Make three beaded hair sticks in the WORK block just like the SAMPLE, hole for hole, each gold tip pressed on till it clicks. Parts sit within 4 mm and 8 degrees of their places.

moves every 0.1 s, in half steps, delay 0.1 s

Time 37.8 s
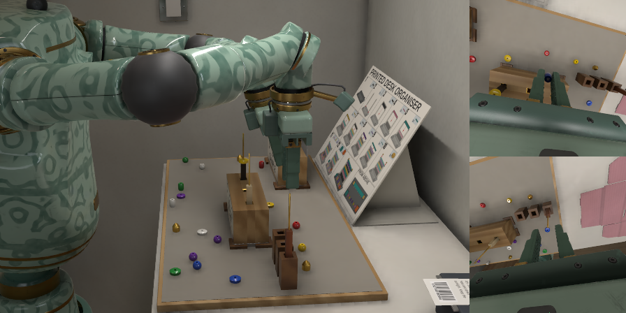C520 R521603496500600500509500400027e475547439 L518613550525597502508500400013e479570617

R498498501 L435434459
L444450464
L458466474500500500500
L477484487
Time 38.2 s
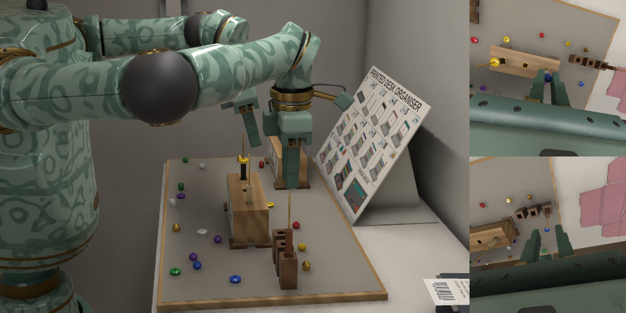C520 R521603496500600500508500400027e475547439 L506601542524597502508500400013e480558613

hold
hold
hold
L495512497
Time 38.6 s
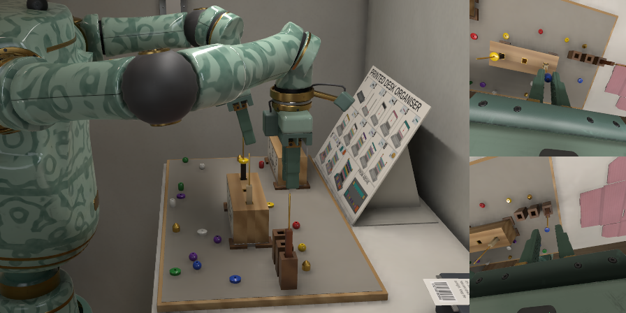C520 R521603496500600500508500400027e475547439 L504600541524597502508500400013e480555611

L490526497e501524497
L496526499
L503518501
L505512503
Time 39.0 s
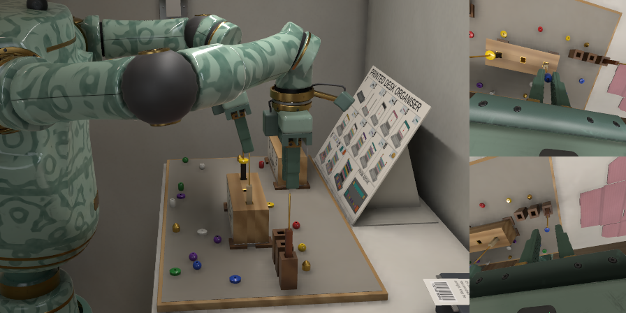C520 R521603496500600500508500400027e475547439 L504604541524597502508500400013e480559611

L503510501
hold
hold
hold
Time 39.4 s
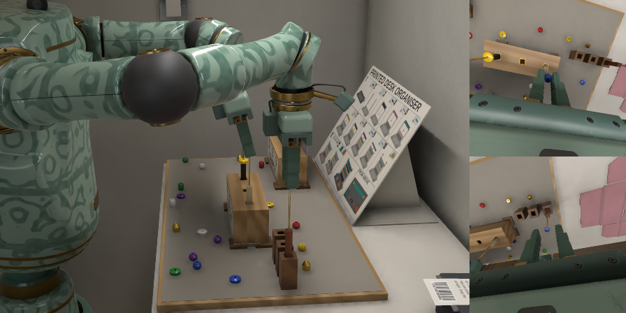C520 R521603496500600500508500400027e475547439 L504606541524597502508500400013e480561611

hold
R498518501
R498538501 L498502501
R500548500 L500522500
